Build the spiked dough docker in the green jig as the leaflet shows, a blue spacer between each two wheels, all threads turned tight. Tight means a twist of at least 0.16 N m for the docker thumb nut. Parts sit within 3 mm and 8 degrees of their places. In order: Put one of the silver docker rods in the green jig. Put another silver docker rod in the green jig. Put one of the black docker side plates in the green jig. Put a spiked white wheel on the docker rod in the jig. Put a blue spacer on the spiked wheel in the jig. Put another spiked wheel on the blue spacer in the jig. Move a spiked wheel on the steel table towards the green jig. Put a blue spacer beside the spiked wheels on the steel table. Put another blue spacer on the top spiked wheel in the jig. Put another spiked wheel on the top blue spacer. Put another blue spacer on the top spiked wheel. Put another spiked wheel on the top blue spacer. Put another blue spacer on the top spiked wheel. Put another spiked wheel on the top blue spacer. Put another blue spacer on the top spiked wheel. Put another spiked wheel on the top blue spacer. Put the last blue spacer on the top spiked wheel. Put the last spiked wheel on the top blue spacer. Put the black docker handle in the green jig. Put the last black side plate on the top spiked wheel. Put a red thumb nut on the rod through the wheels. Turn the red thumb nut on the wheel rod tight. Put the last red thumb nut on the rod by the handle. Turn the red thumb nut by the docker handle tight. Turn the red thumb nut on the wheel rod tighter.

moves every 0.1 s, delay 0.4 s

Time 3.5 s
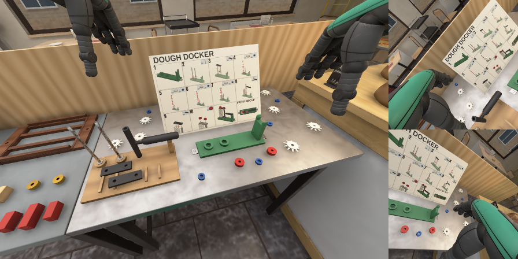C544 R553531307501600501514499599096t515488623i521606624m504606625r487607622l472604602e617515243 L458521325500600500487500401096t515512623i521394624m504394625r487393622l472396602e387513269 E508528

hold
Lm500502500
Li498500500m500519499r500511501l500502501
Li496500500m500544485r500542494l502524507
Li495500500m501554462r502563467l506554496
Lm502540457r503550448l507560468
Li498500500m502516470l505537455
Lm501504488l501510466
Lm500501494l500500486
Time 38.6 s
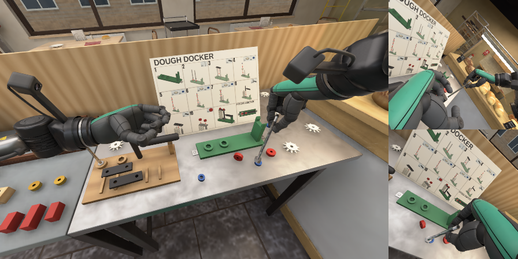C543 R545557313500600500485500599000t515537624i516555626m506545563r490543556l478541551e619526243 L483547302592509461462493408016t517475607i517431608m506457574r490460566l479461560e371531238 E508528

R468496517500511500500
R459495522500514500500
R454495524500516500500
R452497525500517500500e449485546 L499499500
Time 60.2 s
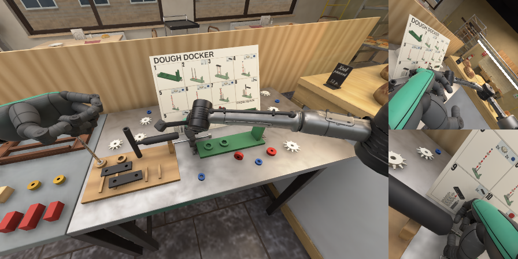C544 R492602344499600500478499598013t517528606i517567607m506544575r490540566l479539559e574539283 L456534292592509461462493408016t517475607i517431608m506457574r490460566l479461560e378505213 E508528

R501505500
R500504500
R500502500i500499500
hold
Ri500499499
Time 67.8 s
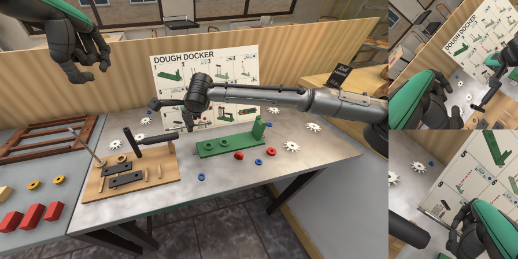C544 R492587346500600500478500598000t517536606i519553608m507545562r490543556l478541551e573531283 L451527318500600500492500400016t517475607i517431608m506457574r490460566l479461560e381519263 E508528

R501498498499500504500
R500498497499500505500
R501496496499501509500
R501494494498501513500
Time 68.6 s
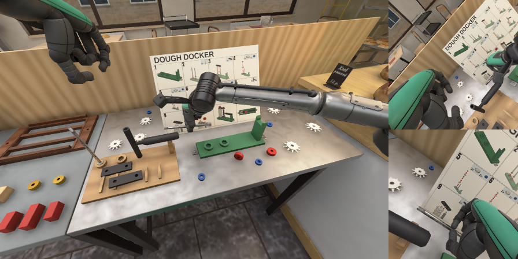C544 R491586344486599498479499598000t517536606i519553608m507545562r490543556l478541551e580534281 L451527318500600500492500400016t517475607i517431608m506457574r490460566l479461560e381519262 E508528

R501493492497501518500
R502493491497501518500
R502494491496501519500
R501495492496501519500
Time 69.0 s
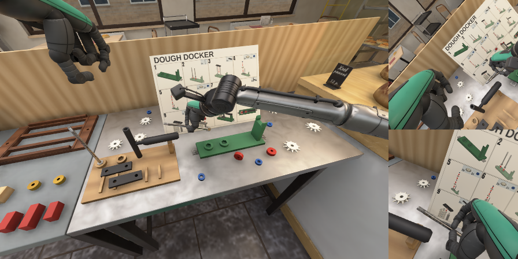C544 R491583341460592494481498598000t517536606i519553608m507545562r490543556l478541551e589540277 L451527318500600500492500400016t517475607i517431608m506457574r490460566l479461560e380519262 E508528

R501495492497501518500t502505498i502494495
R501495492497501518500
R501494492497501519500
R501495491496501519500e511512487
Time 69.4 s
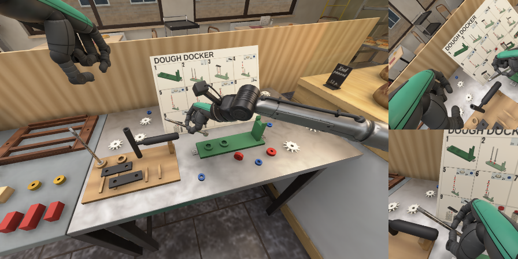C543 R490580337437577490482498598000t517536606i519553608m507545562r490543556l478541551e596546271 L451527318500600500492500400016t517475607i517431608m506457574r490460566l479461560e380520262 E508528

R500495491496501518500
R500495492497501518500
R500495492497501519500
R500496491497500519500
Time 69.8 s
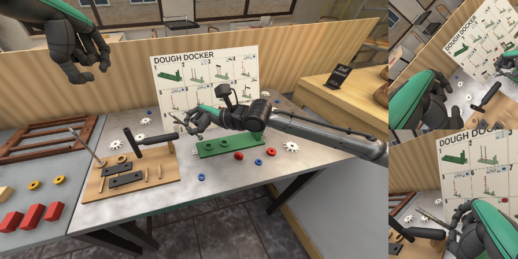C544 R490577334419557488484498599000t518536606i521553607m507545562r490543556l478541551e602552265 L451527318500600500492500400016t517475607i517431608m506457574r490460566l479461560e380519262 E508528

R500495491497501518500
R500496491497501518500
R499496492497501517500
R499497493497501515500
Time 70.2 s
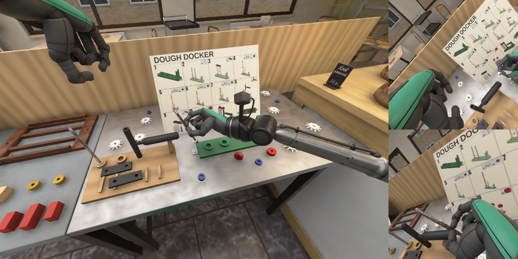C544 R489574330407533487485499599000t518536606i521553607m507545562r490543556l478541551e604558260 L451527318500600500492500400016t517475607i517431608m506457574r490460566l479461560e380519262 E508528

R499497495498501511500
R500498497499501507500
R499498498499500505500
R499499497499500504500
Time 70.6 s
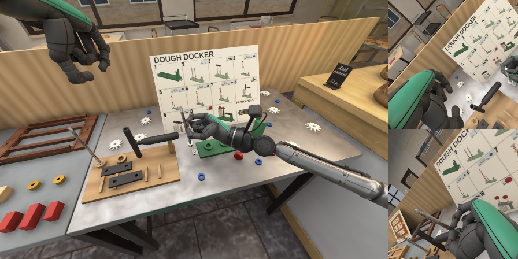C544 R489572327401509487487500599000t518536606i521553607m507545562r490543556l478541551e602571253 L451527318500600500492500400016t517475607i517431608m506457574r490460566l479461560e380519262 E508528

hold
R500499499500500501500
R500499500
hold
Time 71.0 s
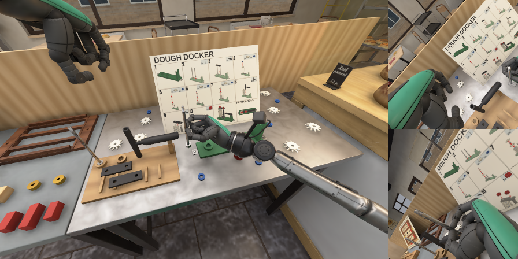C544 R489571326401501488488500599000t518536606i521553607m507545562r490543556l478541551e599578249 L451527318500600500492500400016t517475607i517431608m506457574r490460566l479461560e381519262 E508528

hold
Lt501502504i499497506
Lt501512513i498485514
Lt500525517i498472515
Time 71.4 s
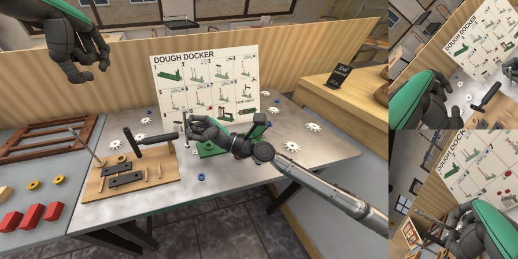C544 R489571325401500488488500599000t518536606i521553607m507545562r490543556l478541551e599579248 L451527318500600500492500400016t517475607i517431608m506457574r490460566l479461560e381519262 E508528

Lt500531512i499470508
Lt499525503
Lt498513498i501492499
hold
Lt498502499
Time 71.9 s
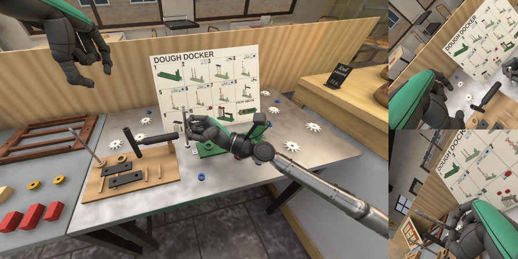C544 R489571325401500488488500599000t518536606i521553607m507545562r490543556l478541551e599579248 L451527318500600500492500400046t518493623i515407624m506457574r490460566l479461560e381519262 E508528

Li500499500
hold
hold
hold
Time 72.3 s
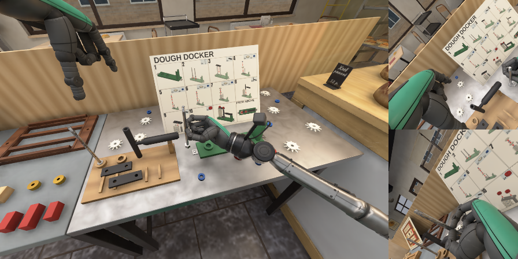C544 R489571325401500488488500599000t518536606i521553607m507545562r490543556l478541551e599579248 L451527318500600500492500400071t516512623i516395624m506457574r490460566l479461560e381519262 E508528

L511503502500501500500t500493502i499506502
L523506504500502500500t500487502i499512502
L536510507500503500500t500484501i500515501
L545513508500504500500t500488500i500511500
L550515508500505500500t500490500i500509500
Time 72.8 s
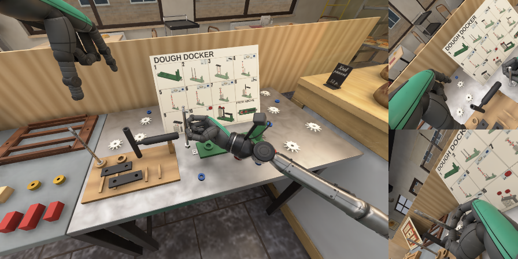C544 R489571326401500488488500599000t518536606i521553607m507545562r490543556l478541551e599579248 L452527318500600500492500400072t515512623i516395624m506457574r490460566l479461560e381519264 E508528

L550515508500505500500t500488500i500511500e530492530
Rt502506498i499494497 L548517508500505500500t500487500i500511500e530493527
L542520507501504500500t500489500i500510500e526497522
L528524505t500491500i500510500
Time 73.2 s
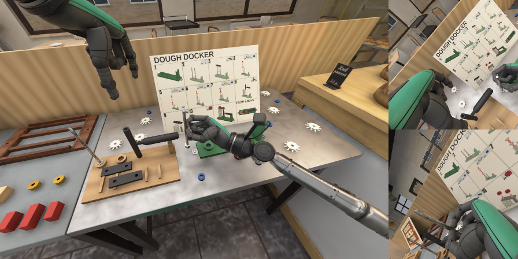C544 R489571325401500488488500599000t518536606i521553607m507545562r490543556l478541551e599579248 L468532321500600500486500401046t515495624i515411626m506457574r490460566l479461560e390516275 E508528

L513525502t500497500i500506500
L503516500t500497500i500504500
Lt500499499i500504499
Lt501494499i501508499m500500499r500500499l500500499
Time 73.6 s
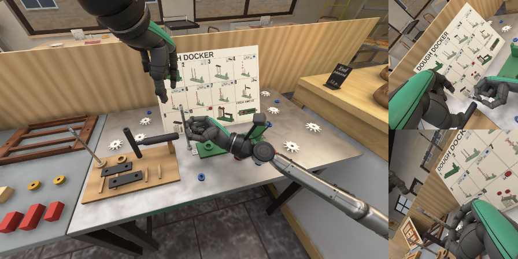C543 R489571326401500488488500599000t519536606i519553608m507545562r490543556l478541551e599579248 L487540325499600500480500402025t515481625i515425626m506457574r490460566l479461560e401515285 E508528

L500499500t500499500i500502500m500499500r500499500l500499500
Lt500496499i500504499r500500499l500500499
Lt499501500i499496500m500500501r500500501l500500501
hold
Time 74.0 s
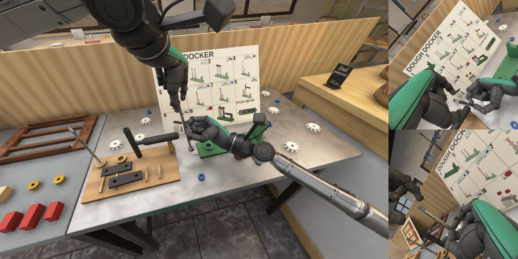C544 R489571326401500488488500599000t519536606i519553608m507545562r490543556l478541551e599579248 L489546325500600500480500402018t515477624i515431625m507457574r490460566l479461560e402517286 E508528

L500499501
hold
hold
hold
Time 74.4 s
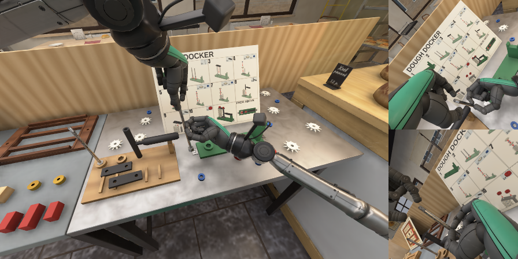C544 R489571326401500488488500599000t519536606i519553608m507545562r490543556l478541551e599579248 L489546325500600500480500402015t515474624i515433625m507456574r490460566l479461559e401517285 E508528

R499500498502500503500
R499500496504500507500
R499501495504500508500
R499500496504500507500
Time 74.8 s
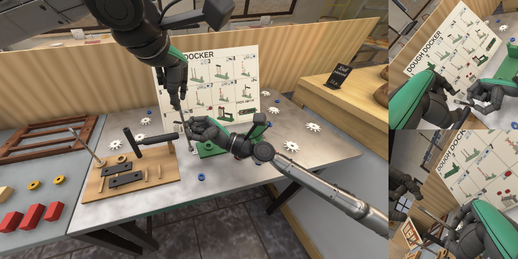C544 R489571326401500488488500599000t519536606i519553608m507545562r490543556l478541551e599579248 L489546325500600500480500402017t515475624i515431625m507457574r490460566l479461560e402517286 E508528

R500500498
hold
hold
hold
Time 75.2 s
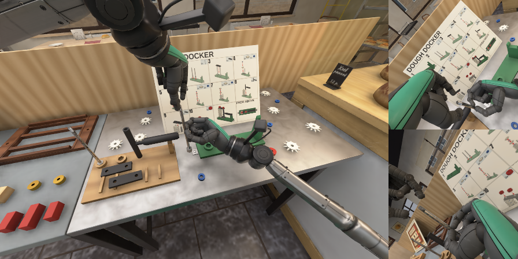C544 R489571324401492487488495599000t519536606i519553608m507545562r490543556l478541551e590591241 L489546325500600500480500402017t515475624i515431625m507457574r490460566l479461560e402517286 E508528

Rt500506497i501495497 L501507497
L502514495
L502518495
L502518497
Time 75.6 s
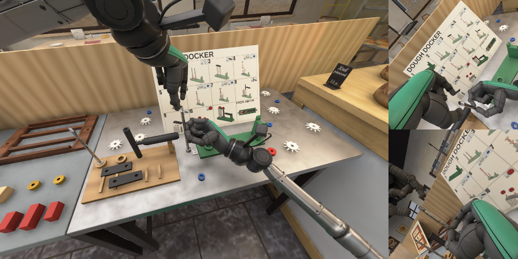C544 R489571324401490487488493599000t519536606i519553608m507545562r490543556l478541551e589592240 L489546325500600500480500402017t515475624i515431625m507457574r490460566l479461560e402517286 E508528

L501515499
L500512499
L500506500
L500502500
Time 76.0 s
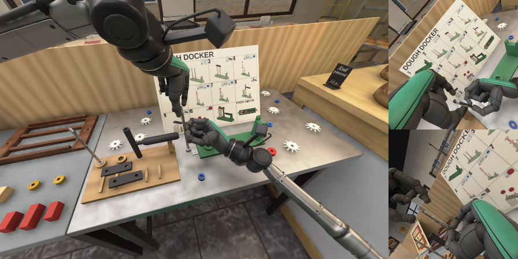C544 R489571324401490487488493599000t519536606i519553608m507545562r490543556l478541551e589592240 L489552324500600500480500402017t515475624i515431625m507457574r490460566l479461560e401519286 E508528

hold
hold
Lt500498500i500502500
Lt500496500i500504500
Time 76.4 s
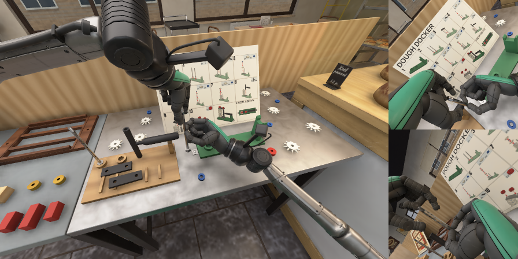C544 R489571324401490487488493599000t519536606i519553608m507545562r490543556l478541551e589592240 L490556324500600500480500402017t515475624i515431625m507457574r490460566l479461560e401521286 E508528

Li500504500
Lt500497500i500504500
Lt500497500i500504500
Li500504500
Lt500497500i501504500
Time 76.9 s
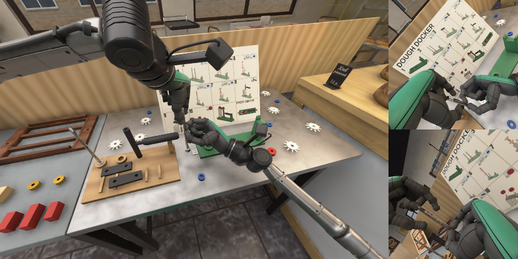C544 R489571324401490487488493599000t519536606i519553608m507545562r490543556l478541551e589592240 L490556324500600500480500402012t515472624i515434625m507457574r490460566l479461560e401521286 E508528

Lt500497500i501505500
hold
Lt500497500i500505500
Lt500497500i500505500
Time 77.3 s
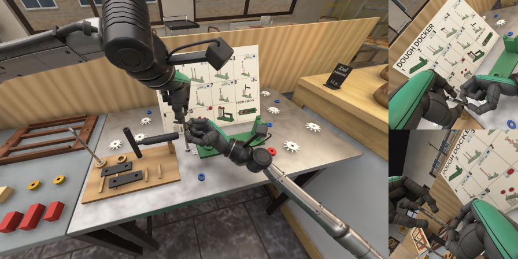C544 R489571324401490487488493599000t519536606i519553608m507545562r490543556l478541551e589592240 L490556324500600500480500402007t515469624i515438625m507457574r490460566l479461560e401521286 E508528

Lt500497500i501505500
Rt499505497i501494496 Lt500497501i501505500
Lt500499500i500503499r500500499l500500499
Lt500496499i500505498m500500498r500500497l500500498
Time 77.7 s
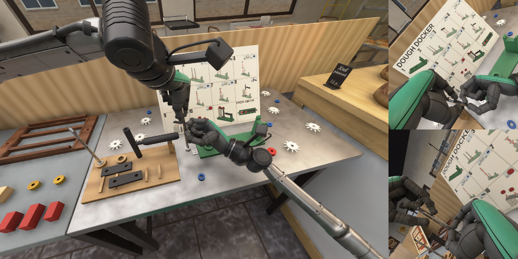C544 R489571324401490487488493599000t519536606i519553608m507545562r490543556l478541551e589592240 L490556324500600500480500402000t515466624i516444626m507457574r490460566l479461560e401521286 E508528

Li500504498m500500497l501500497
Lt501491498i501504499m500500497r500500497
Lt501489498i501504499m500500497l500499498
Lt500493499i500503499m500500497r500499498l500499498
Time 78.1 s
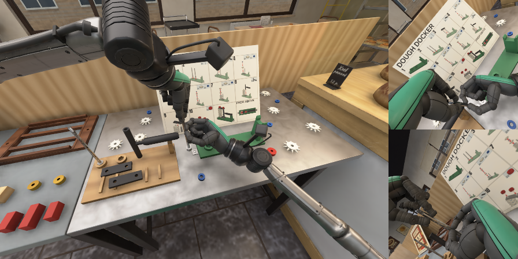C544 R489571324401490487488493599000t518536606i519553608m507545562r490543556l478541551e589592240 L490556324500600500480500402000t515466625i517448626m507457574r490460565l478461559e401521286 E508528

hold
Lr500499498
hold
Lt500499499i500499500m500500501r500500501l500500501
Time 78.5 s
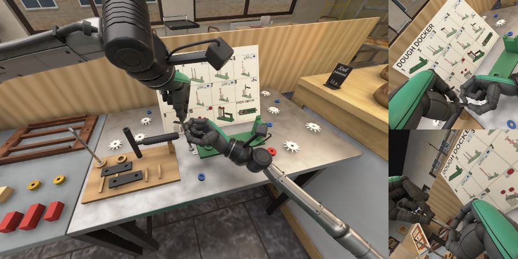C544 R489571324401490487488493599000t518536606i519553608m507545562r490543556l478541551e589592240 L490556324500600500480500402000t515462624i517450625m507457570r490460562l479460556e401521286 E508528

Lt500506500i499490501m500500504r500501503l500501502
Lt500511500i498480502m500500505r500501505l500502503
Lt500511500i498482500r500501503l500501503
hold
Lt500503500r499500501
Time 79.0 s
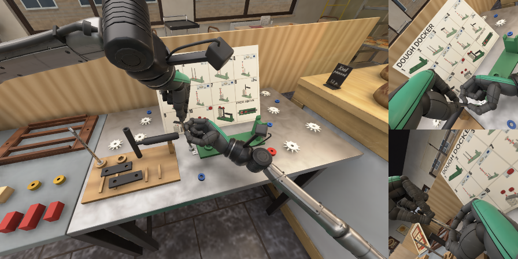C544 R489571324401490487488493599000t518536606i519553608m507545562r490543556l478541551e589592240 L490556324500600500480500402000t515463624i517450625m507457570r491459562l479460556e401521286 E508528

Li500499500
hold
hold
L498499499501501497500
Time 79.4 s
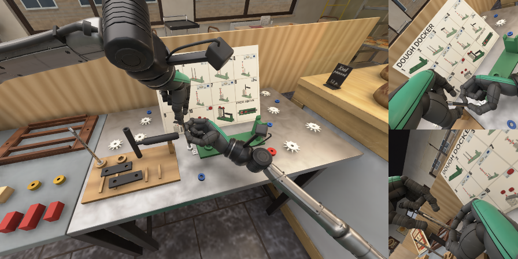C544 R489571324401490487488493599000t518536606i519553608m507545562r490543556l478541551e589592240 L490556324500600500480500402014t515474624i515433625m507457574r490460565l478461559e401521286 E508528

L497499498503500495500
L495500498504500493500
L496500498504500493500
L497499499503500495500
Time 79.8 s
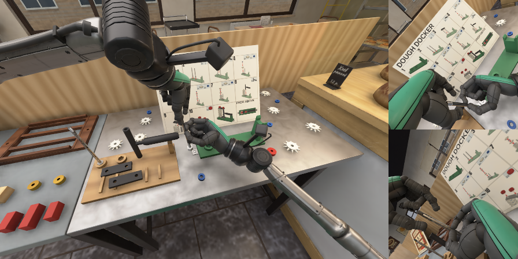C544 R489571324401490487488493599000t518536606i519553608m507545562r490543556l478541551e589592240 L489556324501600501480501402015t515474625i515433625m507457574r490460566l478461559e400521285 E508528

L499499499502500497500
hold
hold
hold
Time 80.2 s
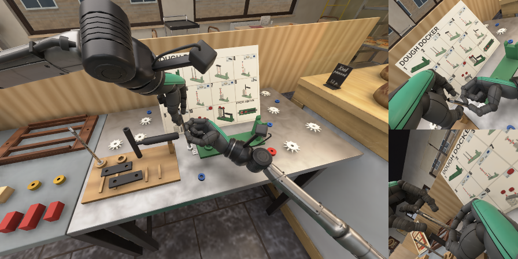C544 R489571324401490487488493599000t518536606i519553608m507545562r490543556l478541551e589592240 L488556323510599506480508402015t515474625i515433625m507457574r490460566l478461559e395524282 E508528

hold
hold
L500500499
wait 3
Lt500494500i500505500
hold
Lt500494500i500505500
Lt500495500i500505500
Lt500495500i501505500
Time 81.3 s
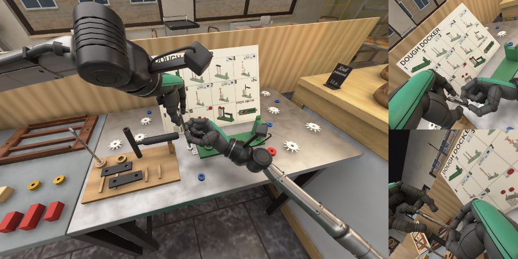C544 R489571324401490487488493599000t518536606i519553608m507545562r490543556l478541551e589592240 L488556323511599507480509402014t515474625i515433625m507457574r490460566l478461559e394524281 E508528

Lt500495500i501506500
Lt500495500i501506500
Lt500495500i500506500
Lt500496498i500504498
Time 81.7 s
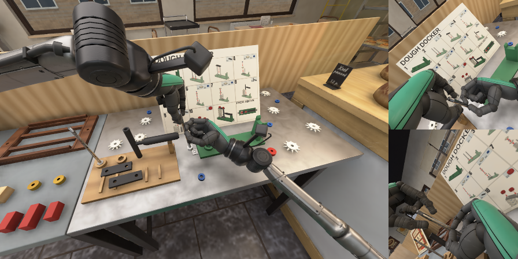C544 R489571324401490487488493599000t518536606i519553608m507545562r490543556l478541551e589592240 L488556323511599507480509402003t515466625i515440626m507457574r490460566l478461559e394524281 E508528

Lt501492496i501508496m500500498r500499498l501499498
Lt501490496i502508496m500500497r500500497
Li502509497m500500497l501500497
Lm500500497r500500497l501500498
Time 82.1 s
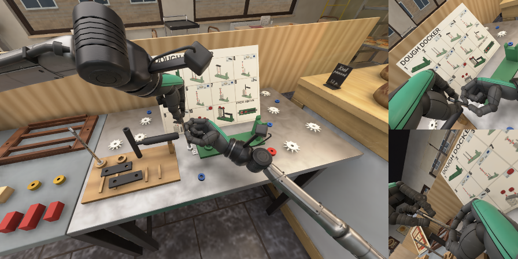C544 R489571324401490487488493599000t517536606i519553608m507545562r490543556l478541551e589592240 L488556323511599507480509402000t515463625i516444627m507457574r490460566l478461559e394524281 E508528

Li501509497m500500497r500500497l501500498
Lm500500497r500500497l500500498
R500500500t501503499i501497499
Rt500499500i500499500 Lm500500497r500499497l500500498
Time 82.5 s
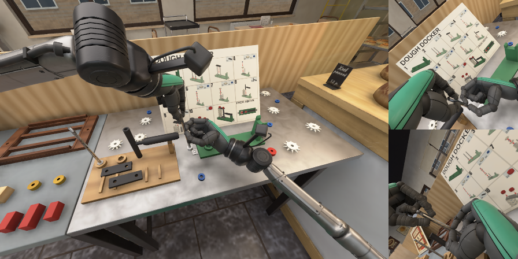C544 R489571324401490487488493599000t518536606i519553608m507545562r490543556l478541551e589592240 L488556323511599507480509402000t515462624i517444626m507456571r490460563l479461557e394524281 E508528

Ri500501500
Rt500498500i500502500 Lm500500497r500499498l500499498
Rt500498500i500503500
Rt500496500i499504500m500500501 Lm500499498r500499498l500499498
